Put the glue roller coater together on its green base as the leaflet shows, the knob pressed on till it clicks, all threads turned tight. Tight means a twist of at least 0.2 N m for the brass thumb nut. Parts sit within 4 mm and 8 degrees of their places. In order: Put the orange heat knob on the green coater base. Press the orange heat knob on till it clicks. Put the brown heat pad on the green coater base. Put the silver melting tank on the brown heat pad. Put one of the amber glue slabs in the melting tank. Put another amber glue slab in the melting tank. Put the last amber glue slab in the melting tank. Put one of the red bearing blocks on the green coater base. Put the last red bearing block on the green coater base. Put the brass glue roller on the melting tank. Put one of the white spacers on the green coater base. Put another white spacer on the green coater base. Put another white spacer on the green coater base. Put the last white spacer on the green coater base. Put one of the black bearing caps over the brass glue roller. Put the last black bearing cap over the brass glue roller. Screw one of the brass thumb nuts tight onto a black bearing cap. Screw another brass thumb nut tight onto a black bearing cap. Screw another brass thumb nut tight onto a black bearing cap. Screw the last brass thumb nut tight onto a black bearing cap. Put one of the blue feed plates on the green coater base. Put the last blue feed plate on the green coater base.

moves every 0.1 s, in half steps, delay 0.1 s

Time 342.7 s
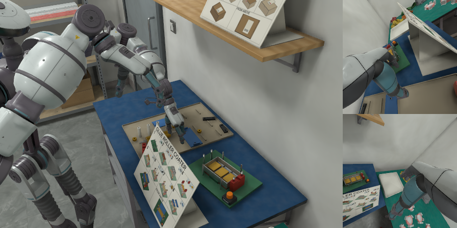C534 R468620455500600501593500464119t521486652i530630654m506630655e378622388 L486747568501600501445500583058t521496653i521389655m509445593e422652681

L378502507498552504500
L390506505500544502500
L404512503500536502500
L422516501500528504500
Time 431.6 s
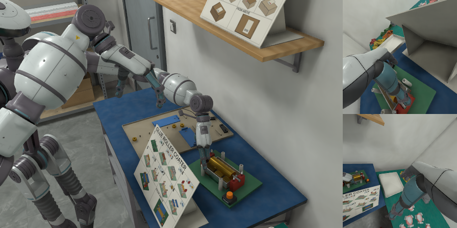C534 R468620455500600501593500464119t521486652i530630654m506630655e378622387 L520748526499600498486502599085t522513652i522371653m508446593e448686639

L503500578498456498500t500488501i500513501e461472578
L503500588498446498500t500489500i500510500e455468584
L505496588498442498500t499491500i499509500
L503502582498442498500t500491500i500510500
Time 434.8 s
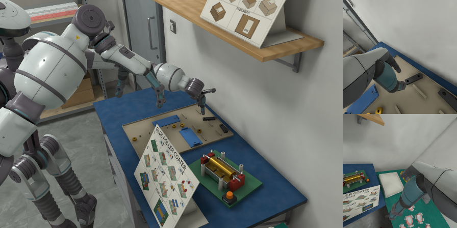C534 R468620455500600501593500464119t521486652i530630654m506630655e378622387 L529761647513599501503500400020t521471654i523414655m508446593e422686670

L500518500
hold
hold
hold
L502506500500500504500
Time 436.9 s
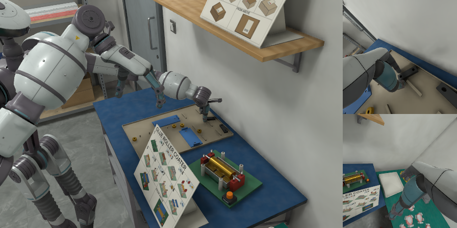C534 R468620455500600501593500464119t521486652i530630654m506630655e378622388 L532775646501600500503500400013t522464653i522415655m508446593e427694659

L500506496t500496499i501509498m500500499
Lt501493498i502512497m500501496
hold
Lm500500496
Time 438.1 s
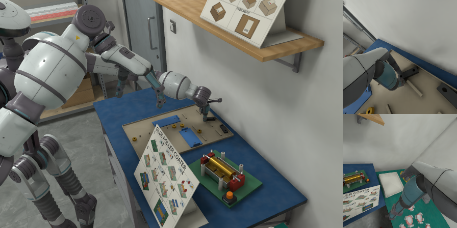C534 R468620455500600501593500464119t521486652i530630654m506630655e378622387 L532774646501600500503500400005t521460653i524422655m509446582e427694659

L500426502
L498420500500500502500m500498498
L500412494
L500412480500504502500
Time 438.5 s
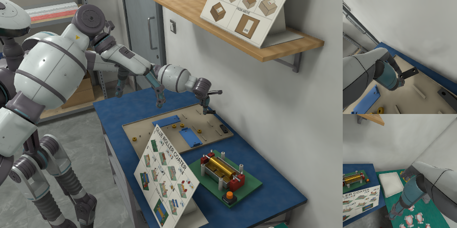C534 R468620455500600501593500464119t521486652i530630654m506630655e378622388 L532760646501600500503500400006t521460653i523422655m509445579e428688664

L500426458500522500500e504468516
L500448436500542500500
L501472422500554502500
L501488418500558500500
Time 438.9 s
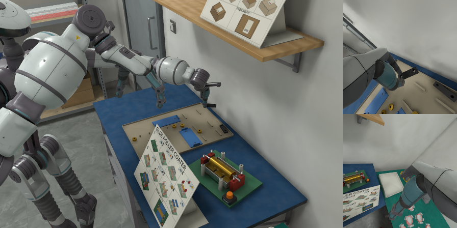C534 R468620455500600501593500464119t521486652i530630654m506630655e378622388 L532744637501600500487500401006t521460653i523422655m509444578e428682667

L501498418498560500500
L501500422498560500500
L501500424498558500500
L501500426498558500500e494486512
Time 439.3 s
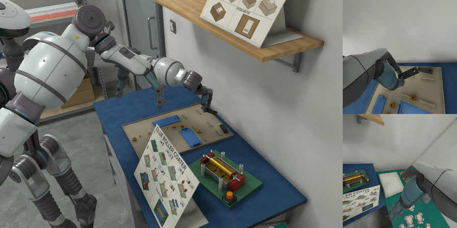C534 R468620455500600501593500464119t521486652i530630654m506630655e378622388 L532742620500600500445500416006t522460653i523422655m509444578e427680669

L501500428498560498500e494484512
L501500430498560498500e494488510
L499502430498560500500e496492508
L500502432498558500500e498494506
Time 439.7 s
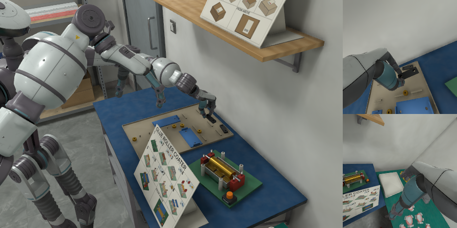C534 R468620455500600501593500464119t521486652i530630654m506630655e378622388 L533742604500600501415500448006t522460653i523422655m509444578e426678670

L502500432496558500500
L503500430496560500500
L503500430498560500500
L503500430498560500500
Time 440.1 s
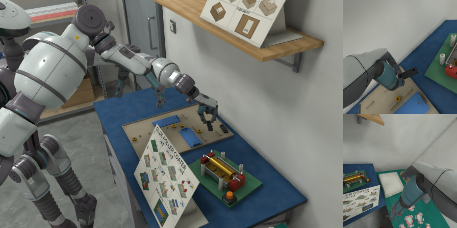C534 R468620455500600501593500464119t521486652i530630654m506630655e378622388 L533742589499600500401499490006t522460653i523422655m509444578e427677670

L503500428496558500500
L503500426496558500500
L503500424498560500500
L503500422498560500500
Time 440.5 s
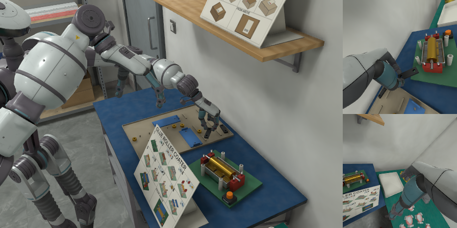C534 R468620455500600501593500464119t521486652i530630654m506630655e378622388 L533742573499600500406499533006t522460653i523422655m509444578e430679666

L503500418496556500500e534510456
L503502420496552500500e536510452
L503510432498542500500
L502522448498530500500
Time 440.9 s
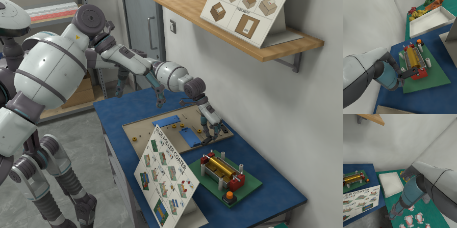C534 R468620455500600501593500464119t521486652i530630654m506630655e378622388 L533742556499600500428500570006t522460653i523422655m509444578e437681657

L502524470498516500500
L500522490
L498516500
hold
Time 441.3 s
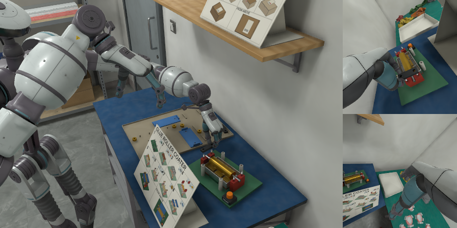C534 R468620455500600501593500464119t521486652i530630654m506630655e378622388 L534747548499600499439500579006t522460653i523422655m509444578e440684651

L500500500
hold
hold
hold
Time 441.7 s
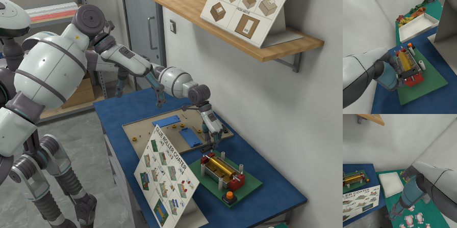C534 R468620455500600501593500464119t521486652i530630654m506630655e378622388 L533747548499600499439500579006t522460653i523422655m509444578e440685651

hold
L502504500500498504500
L502510500500496508500
L502512500498494508500
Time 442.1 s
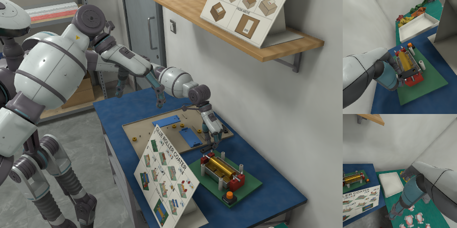C534 R468620455500600501593500464119t521486652i530630654m506630655e378622388 L534748548498600499438499579006t522460653i523422655m509444578e440685651

L502512500498494508500
L502512500500496508500
L502510500500496506500
L500510500500498502500
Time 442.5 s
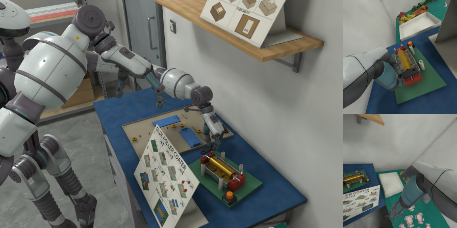C534 R468620455500600501593500464119t521486652i530630654m506630655e378622388 L534750548491600498436496576006t522460653i523422655m509444578e441686649

L498512500
L500510500
L500510500
L500510500
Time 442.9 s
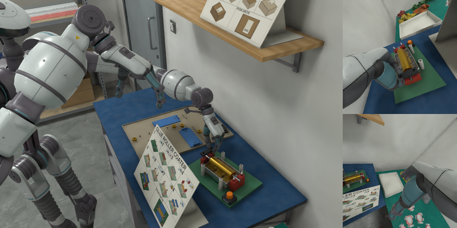C534 R468620455500600501593500464119t521486652i530630654m506630655e378622388 L534753548490600498435495576006t522460653i523422655m509444578e441687648

L500510500
L500510500
L500510500
L500510500
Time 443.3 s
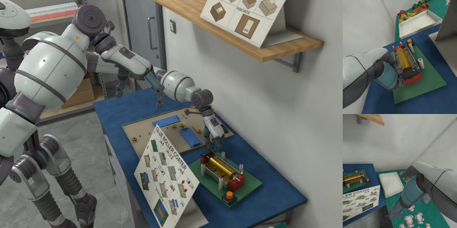C534 R468620455500600501593500464119t521486652i530630654m506630655e378622388 L534755548491600498435495576006t522460653i523422655m509444578e441688648

L500510500
L500512500
L500512500
L500510500
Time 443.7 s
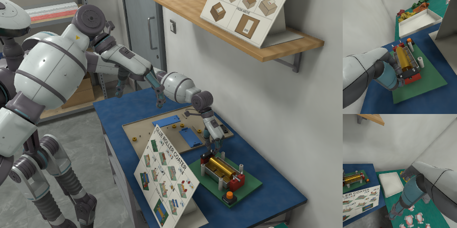C534 R468620455500600501593500464119t521486652i530630654m506630655e378622388 L534757548491600498435495576006t522460653i523422655m509444578e441689647

L500506500t502492498
L500500500
hold
L500500500
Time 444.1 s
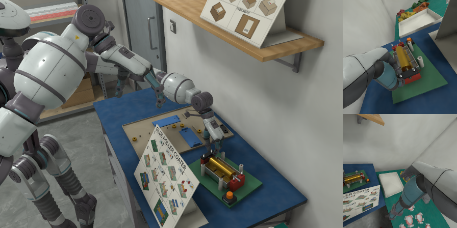C534 R468620455500600501593500464119t521486652i530630654m506630655e378622388 L534758548491600498435496576006t522460653i523422655m509444578e441689647

hold
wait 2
Lt500495499i500504499
L498500500t500499500i500501500
L498500502t500501500i500499500
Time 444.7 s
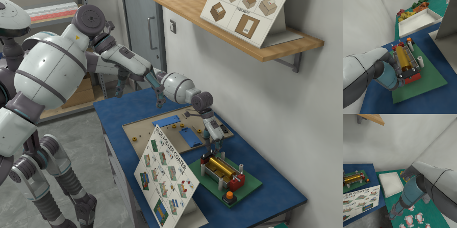C534 R468620455500600501593500464119t521486652i530630654m506630655e378622388 L534758548491600498435495576007t522460653i523422655m509444578e441689647

hold
Lt500501500i500499500
Lt500502500
Lt500503500i500498500
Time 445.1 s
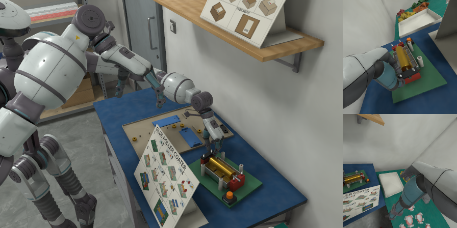C534 R468620455500600501593500464119t521486652i530630654m506630655e378622388 L534758549491600498435496576009t522461653i523420655m509444578e441689647

hold
hold
Lt500502500m500501506
Lm500501507
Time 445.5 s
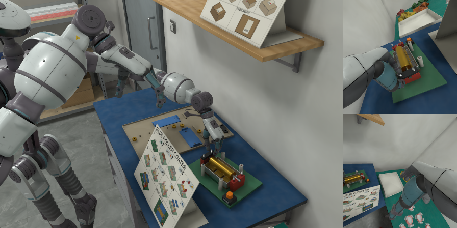C534 R468620455500600501593500464119t521486652i530630654m506630655e378622388 L534758549491600498435495576013t522464653i523418655m509444579e440689647

Lm500500507
L500496500t500501500m500499505
L500482500m499499504
L500466500
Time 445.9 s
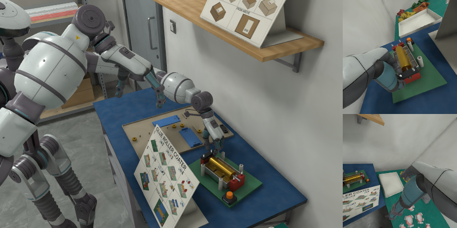C534 R468620455500600501593500464119t521486652i530630654m506630655e378622388 L533757549491600498435495576014t522465653i523418655m509445587e441689647

L500456500m500500503
L500460500
L500476500
Lm500501502
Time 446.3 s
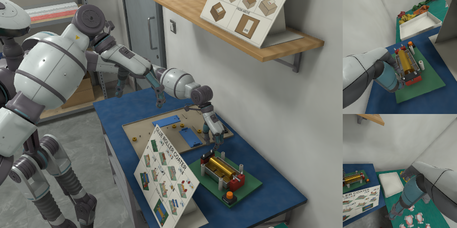C534 R468620455500600501593500464119t521486652i530630654m506630655e378622388 L533749549491600498435496576014t522466653i523418655m509445591e441686649

hold
hold
Lm500500501
L500500502t500502500i500499500
L504500518500484498500t500505500i499495500
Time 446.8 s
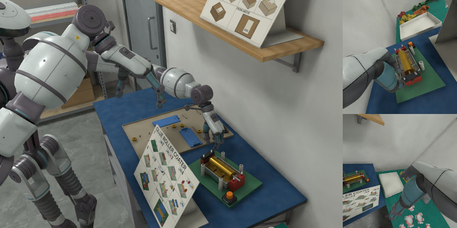C534 R468620455500600501593500464119t521486652i530630654m506630655e378622388 L534749549491600498435495576014t522466653i523418655m509446593e441686649

L510500540500462496500t500508501i499492500
L512500552500448496500t500510501i498490500
L512500556500442496500t500511500i499490500
L512500552500440494500t500511500i499489500
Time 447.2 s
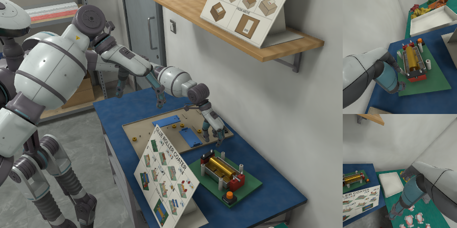C534 R468620455500600501593500464119t521486652i530630654m506630655e378622388 L535749556493600496419497558026t521474654i522410655m509445593e438685654

L514500550502440494500t500511500i500489500
L512500546500440494500t500511500i500489500e486506512
L512500546500438492500t500511500i500490500e490510506
L512500546500438492500t500508500i500493500e492516498
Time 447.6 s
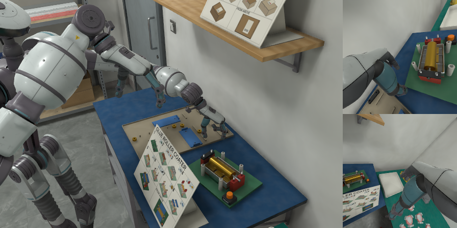C534 R468620455500600501593500464119t521486652i530630654m506630655e378622388 L538749567499600494401500517047t521488654i521396655m509445593e433686659

L510504544500440494500e496522490
L512500544498440492500e498522484
L510504542498438492500e502526480
L510502542498438492500e506526474
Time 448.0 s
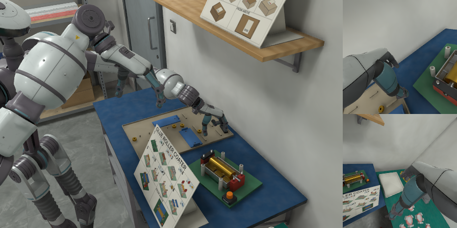C534 R468620455500600501593500464119t521486652i530630654m506630655e378622388 L541749577508600494404506471058t521495654i521389655m509445593e432690658

L510504542498440494500
L512498542496440494500
L510502544496438494500
L510504544496438492500
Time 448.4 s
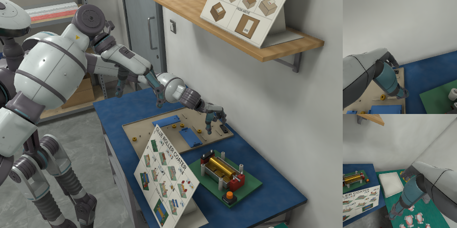C534 R468620455500600501593500464119t521486652i530630654m506630655e378622388 L544748586516599495427509432058t521496654i521389655m509445593e433695653

L510504544496440492500e514520460
L510504546494440492500e516516462
L512502546494440492500e516518458
L512508548494440492500e516520456
